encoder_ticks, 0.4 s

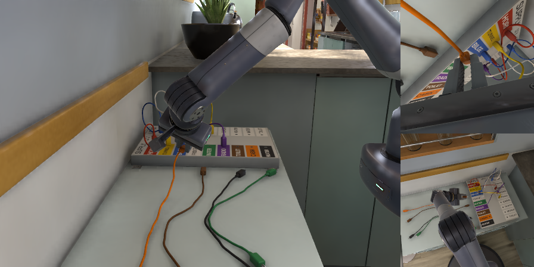R joints -14 58 71 -53 69 -25, 604 -39 78, 10 -74 -67, 90 -22 38, 13. Torso joints 382. Base. Camera 514 871 383, 5 -96 -29, -100 -6 0
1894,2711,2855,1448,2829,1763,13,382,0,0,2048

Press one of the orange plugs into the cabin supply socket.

1911,2611,3042,1419,2729,2322,0,382,0,0,2048
